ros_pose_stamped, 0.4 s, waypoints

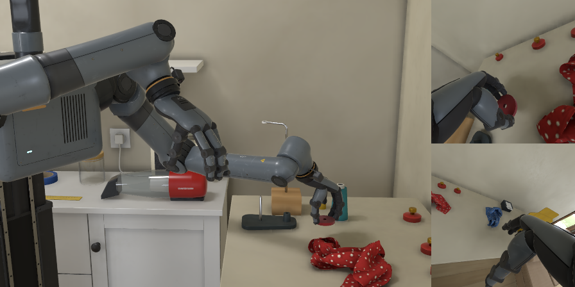R 505 25 340, 0 0 -100, 100 0 0, 96, tips 17 -13 122, 29 106 124, 6 107 125, -18 107 121. L 523 559 66, 0 1 -100, -35 -94 -1, 46, tips 17 -14 123, 26 -77 125, 6 -77 124, -13 -41 58. Base. Camera 1125 -736 631, -58 77 -25, 80 60 -1
right_pose: {position: {x: 0.5050, y: 0.0252, z: 0.3402}, orientation: {x: -0.707, y: -0.707, z: 0.001, w: 0.000}}
right_gripper: {position: 0.0960}
right_thumb: {thumb_x: 0.0169, thumb_y: -0.0127, thumb_z: 0.1219}
right_index: {index_x: 0.0291, index_y: 0.1059, index_z: 0.1235}
right_middle: {middle_x: 0.0056, middle_y: 0.1070, middle_z: 0.1246}
right_ring: {ring_x: -0.0180, ring_y: 0.1068, ring_z: 0.1211}
left_pose: {position: {x: 0.5232, y: 0.5595, z: 0.0660}, orientation: {x: -0.984, y: 0.177, z: 0.001, w: 0.003}}
left_gripper: {position: 0.0463}
left_thumb: {thumb_x: 0.0165, thumb_y: -0.0140, thumb_z: 0.1234}
left_index: {index_x: 0.0263, index_y: -0.0768, index_z: 0.1246}
left_middle: {middle_x: 0.0056, middle_y: -0.0768, middle_z: 0.1244}
left_ring: {ring_x: -0.0134, ring_y: -0.0414, ring_z: 0.0578}
base: {forward: 0.0000, left: 0.0000, turn_left: 0.000}

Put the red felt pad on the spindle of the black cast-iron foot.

right_pose: {position: {x: 0.5047, y: 0.0250, z: 0.3404}, orientation: {x: -0.707, y: -0.707, z: 0.000, w: 0.000}}
left_pose: {position: {x: 0.4507, y: 0.5523, z: 0.1154}, orientation: {x: -0.991, y: 0.136, z: 0.005, w: 0.000}}
left_gripper: {position: 0.0315}
left_thumb: {thumb_x: 0.0176, thumb_y: -0.0283, thumb_z: 0.1215}
left_index: {index_x: 0.0253, index_y: -0.0692, index_z: 0.1236}
left_middle: {middle_x: 0.0056, middle_y: -0.0702, middle_z: 0.1226}
left_ring: {ring_x: -0.0132, ring_y: -0.0413, ring_z: 0.0578}
base: {forward: 0.0002, left: 0.0000, turn_left: 0.000}
